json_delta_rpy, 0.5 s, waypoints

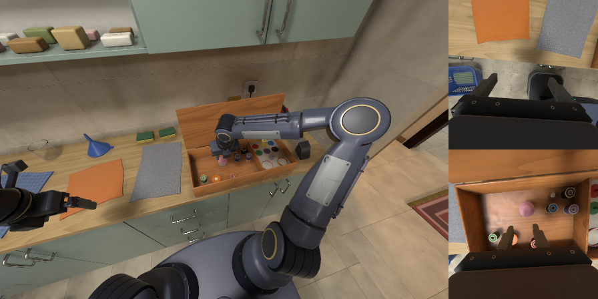R 457 -136 128, 26 0 -96, -1 -100 0, 40. L 315 362 221, 26 0 -97, 0 -100 0, 110. Base. Head -16 49. Camera 47 -22 657, 63 -19 -75, -28 -96 0

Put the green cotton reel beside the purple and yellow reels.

{"right": {"position": {"x": -30.8, "y": 99.7, "z": -13.5}, "rotation": {"roll": 0.0, "pitch": 0.1, "yaw": 0.0}, "grip": 0.39}, "left": {"position": {"x": 0.1, "y": 0.1, "z": -0.2}}, "base": {"forward": 0.1, "left": 0.0, "turn_left": 0.0}}
